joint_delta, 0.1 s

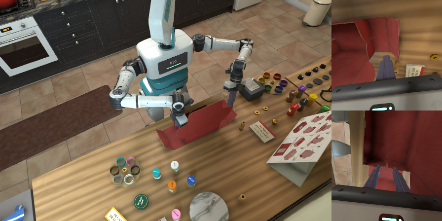R joints 106 34 -103 101 -76 83 -24, 446 -133 86, -2 1 -100, 100 -2 -2, 42. L joints 80 59 -67 114 -94 82 -123, 485 206 120, 30 -27 -92, 0 96 -28, 0. Torso joints 258. Base. Camera 1053 -449 1166, -56 22 -80, 46 89 -7

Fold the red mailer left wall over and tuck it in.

R492497493497495496499501 L428626526516519373401501 T499 B500500500
